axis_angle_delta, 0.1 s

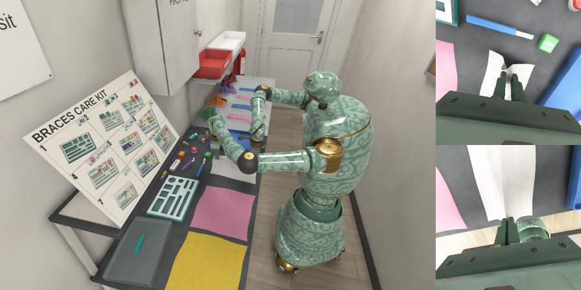R 404 104 86, 0 0 -100, -1 -100 0, 2. L 602 97 83, -2 -3 -100, 2 -100 3, 12. Base. Camera 372 1037 887, 19 -78 -60, -97 -24 0

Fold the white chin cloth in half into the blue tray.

right position: 0.1 -0.2 1.8; rotation: -0.64 0.77 -0.06 0.1; gripper: 0.1
left position: 0.1 0.0 1.8; rotation: -0.99 0.10 -0.10 0.2; gripper: 0.7
base: 0.0 0.0 0.0
